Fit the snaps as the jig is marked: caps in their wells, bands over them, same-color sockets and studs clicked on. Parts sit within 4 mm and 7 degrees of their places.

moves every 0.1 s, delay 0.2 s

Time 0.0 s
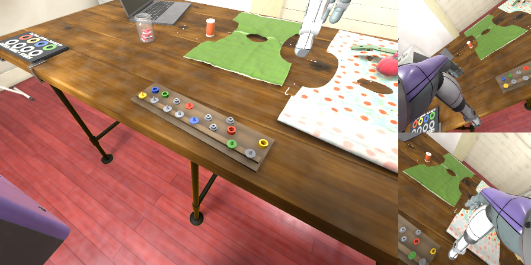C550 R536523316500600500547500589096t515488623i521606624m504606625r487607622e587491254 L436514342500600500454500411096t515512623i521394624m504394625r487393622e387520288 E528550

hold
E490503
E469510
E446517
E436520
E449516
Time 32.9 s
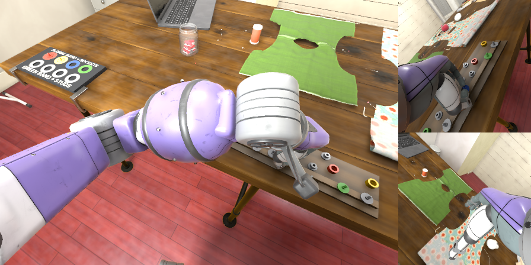C556 R606511312500600500520500598096t515488623i521606624m504606625r487607622e621509233 L547586295506600502409507459002t518465606i518440608m506457574r490460566e456573300 E511555

Li500505500
Li501505500
Lt500501500i500499500
Li500501499m500500499r500500499
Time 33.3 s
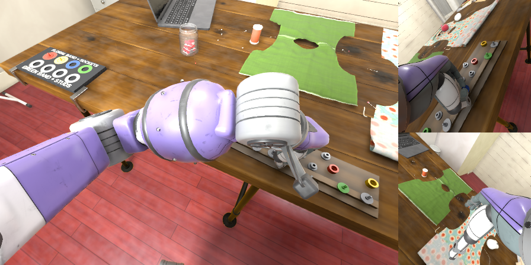C556 R606511312500600500520500598096t515488623i521606624m504606625r487607622e621509233 L547586295506600502409507459000t518462606i519444608m506457574r490460566e456573300 E511555

Lt500501499m500500498r500500498
L500499500i500503499m500500497r500500497
L500497500m500500497
L500491500t500499500
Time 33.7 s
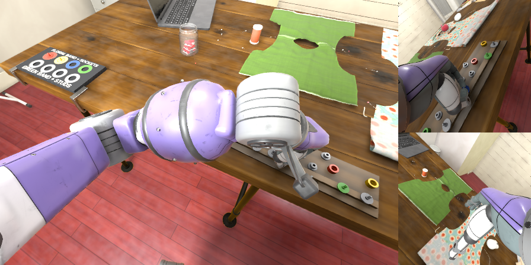C556 R606511312500600500520500598096t515488623i521606624m504606625r487607622e621509233 L547586295506600502409507459000t517463606i519445608m506457574r490460565e456573300 E511555

L497485502r500499499
L486481508500498500500m500500499
L472480516500495500500i500501500
L462485522500494500500
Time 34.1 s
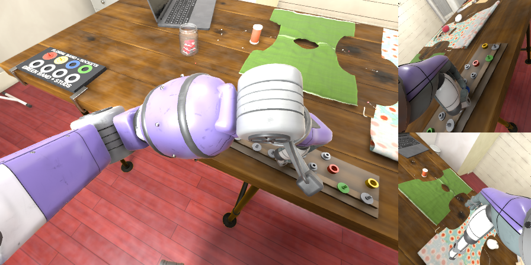C556 R606511312500600500520500598096t515488623i521606624m504606625r487607622e621509233 L547584295506600502409507459000t517464606i519446607m506457570r490460563e457571301 E511555

L456492525500494500500
L453497527500493500500
L453499527500493501500
L452500527500492501500e450492490
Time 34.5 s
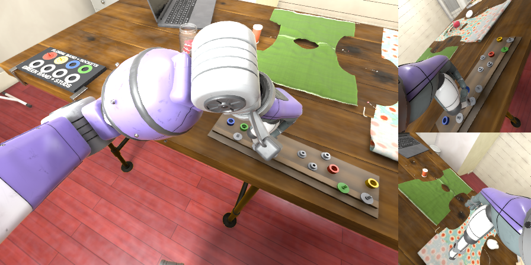C556 R606511312500600500520500598096t515488623i521606624m504606625r487607622e621509233 L532576304506600503413507451000t517463606i519446608m506457570r490459562e444569302 E511555

L453500527500492500500
L453500527500493500500
L453501526500493501500
L453501527500493501500
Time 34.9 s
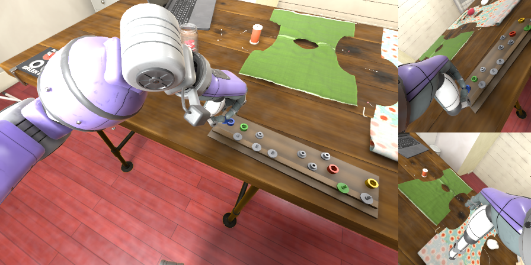C556 R606512312500600500520500598096t515488623i521606624m504606625r487607622e621509233 L511576315506600504419507442000t517463606i519446608m506457570r490459562e423566298 E511555

L453500528500493500500
L453500527500493500500
L453500527500492500500
L454500526500493500500
